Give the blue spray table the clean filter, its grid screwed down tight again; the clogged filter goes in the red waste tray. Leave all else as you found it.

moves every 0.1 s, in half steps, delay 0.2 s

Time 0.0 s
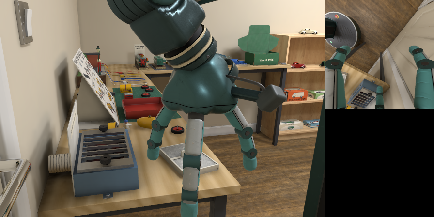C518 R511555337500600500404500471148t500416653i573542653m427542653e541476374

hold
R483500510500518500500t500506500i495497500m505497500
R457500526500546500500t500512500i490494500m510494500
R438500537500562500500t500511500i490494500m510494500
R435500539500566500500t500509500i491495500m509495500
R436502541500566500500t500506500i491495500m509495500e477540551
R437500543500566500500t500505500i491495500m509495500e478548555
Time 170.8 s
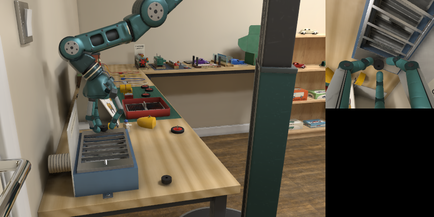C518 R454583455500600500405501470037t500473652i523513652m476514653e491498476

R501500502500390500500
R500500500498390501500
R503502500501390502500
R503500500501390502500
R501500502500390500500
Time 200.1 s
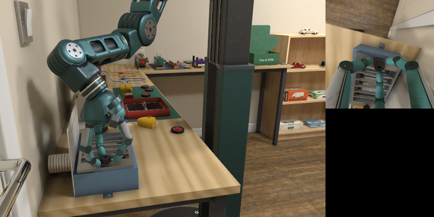C518 R466583403500600499401499486038t500473653i523513652m476514653e481508454

R503500500498390501500
R503498500498390501500
R501500502501390502500
R501500502503390500500
R500500500501390502500
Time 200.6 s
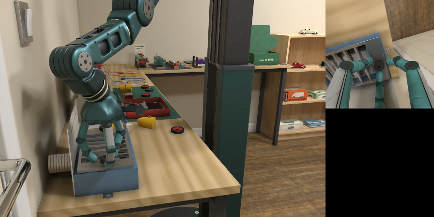C518 R466583403500600498461499408038t500473653i523513652m476514653e484498442

R500500500501390502500
R501500502500390500500
R501500502500390500500
R501500502501392502500
R501500502501390502500
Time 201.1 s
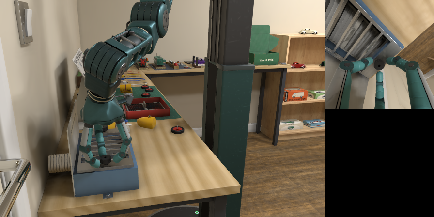C518 R466583403501600499559499419038t500473653i523513652m476514653e495511452

R501502502500390500500
R500502503500390500500
R500500503498390501500
R500500503498390501500
R501502502500392500500
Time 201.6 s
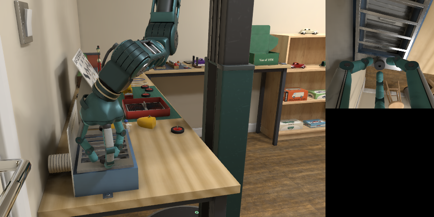C518 R466583403501600501600499508038t500473653i523513652m476514653e501522470

R500502500500398500500
R497502500498432501500
R497502500498472501500
hold
hold
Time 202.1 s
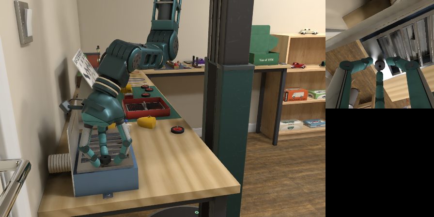C518 R466584403500600500562500578038t500473653i523513652m476514653e501526478

hold
hold
hold
R500500503
hold
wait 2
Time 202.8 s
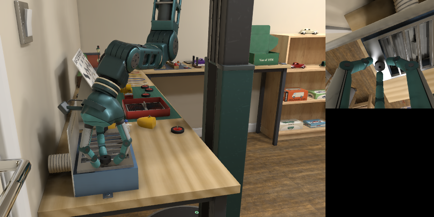C518 R466584403500600500562500579038t500473653i523513652m476514653e501526479

Rt500505500i497498501m505497500
Rt500511500i492496501m509495500
Rt500502499i498499500m503498499
Rt500507497i492495496m509495496
Rt500511495i487492493m514492493
Rt500515495i483490492m517490492
hold
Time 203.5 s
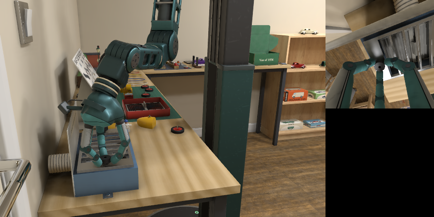C518 R466584403500600500562500579022t500480651i517510651m484509651e501526479

Rt500512495
R500500500500516500500m516491491
R500500500502556499500
R502500499502592499500
R502500499500606500500
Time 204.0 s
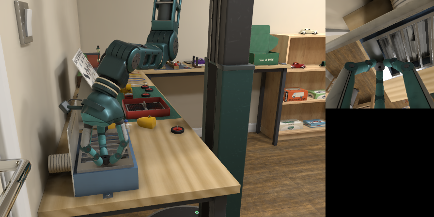C518 R466584403501600501581499559019t500482652i516509652m485509652e501525477

R502500499498610501500
R502500499500612500500
R502500499500612500500
R500500500502612499500
R500500500502610499500
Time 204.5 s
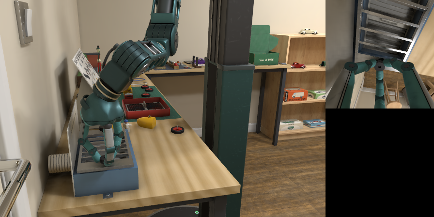C518 R466584403500600499592500461019t500482652i516509652m485509652e499518462

R500500500502610499500
R500500500500612500500
R499500498500612500500
R500500500499610498500
R500500500499612498500
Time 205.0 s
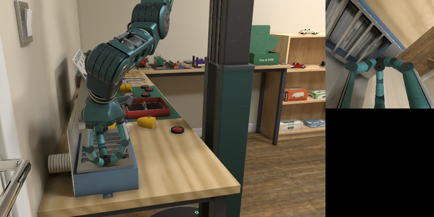C518 R466584403500600500524500403019t500482652i516509652m485509652e490503445

R500500500499610498500
R500500500500610500500
R500500500502612499500
R500500500499612498500
R500500500499610498500
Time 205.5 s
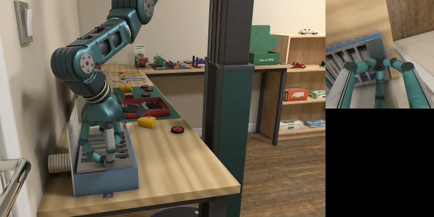C518 R466584403499600500429499430019t500482652i516509652m485509652e481499444

R500500500500610500500
R500500500500612500500
R500500500498610501500
R500500500497610500500
R501500502499612498500i486493492
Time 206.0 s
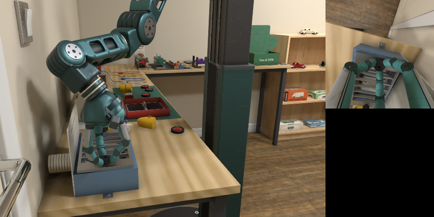C518 R466584403499600501403499525019t500482652i516509652m485509652e484514462

R501500502500610500500
R501500502500610500500
R501500502500610500500
R503500500501608502500
R502500499500596503500
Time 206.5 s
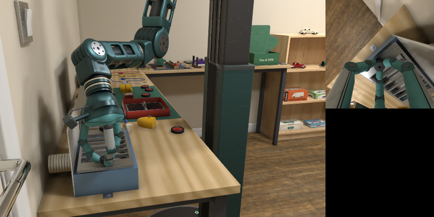C518 R466584403501600501472500596019t500482652i516509652m485509652e494524477

R502500499498558501500
hold
hold
Ri486493493m515492492
Rt500506498i493497497m507496497
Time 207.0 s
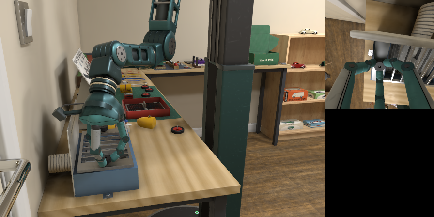C518 R466584403500600500518500598020t500482652i516509652m485509652e498526480

R500500500501496502500t500499500i500500501m501500500
R500498500501494502500t500499500i501500500m499500500
R500498500502486499500t500498500i501501500m499501500
R500498500502452499500t500498499i502501499m498501499
R500498500502416499500t500497499i502501499m497502499
R500498500500396500500t500494500i505503500m494503500
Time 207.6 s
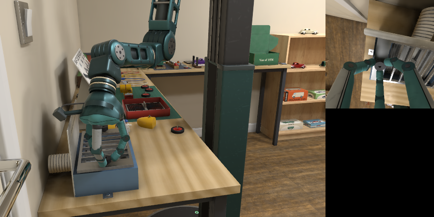C518 R466583403500600500500500600025t500479652i518511652m483510652e497525479

R498498501500392500500
R497500500500390500500m496502501
R499500498500390500500
R499500498500390500500
R499500498500390500500
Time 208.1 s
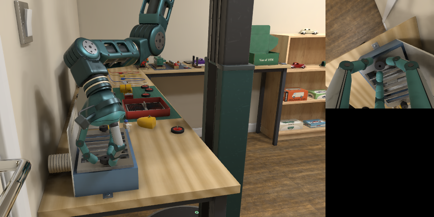C518 R466583403499600500416499554037t500473652i523513652m477513652e487519468

R500498500502390499500
R500498500502390499500
R502500499500390500500
R502500499500390500500
R502498499500390500500
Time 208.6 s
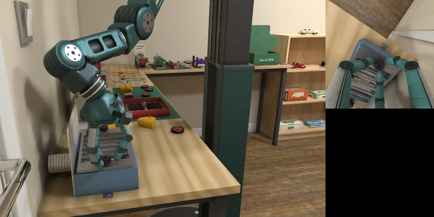C518 R466583403499600499410499456037t500473652i523513652m477513652e481505451

R503498500500390500500
R501500502500390500500
R501500502503390500500
R500500500501390502500
R500500500501390502500
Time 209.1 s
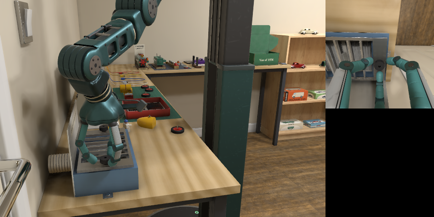C518 R466583403500600499491499400037t500473652i523513652m477513652e486499442

R501500502501390502500
R501500502500390500500
R501500502500390500500
R501500502500392500500
R501500502500390500500
